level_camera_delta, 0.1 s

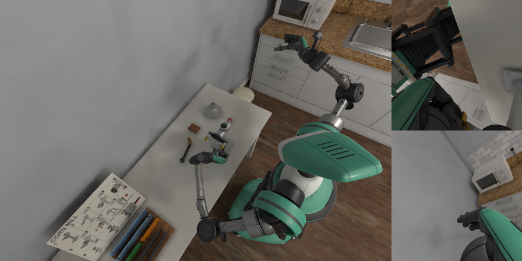R 363 632 849, -79 27 55, 58 2 82, 96, tips 15 -12 123, 21 106 124, 4 106 125, -13 107 122, -28 104 102. L 67 1066 487, 50 29 82, -57 -61 56, 0, tips 21 -44 80, 17 -46 124, 6 -44 75, -10 -40 66, -22 -39 59. Base. Camera 1257, -8 86 51, 100 9 0

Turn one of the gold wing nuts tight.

R499500501 L488507508500500500500t500500500i499499500m500500501r500500500l500500500 B500500500
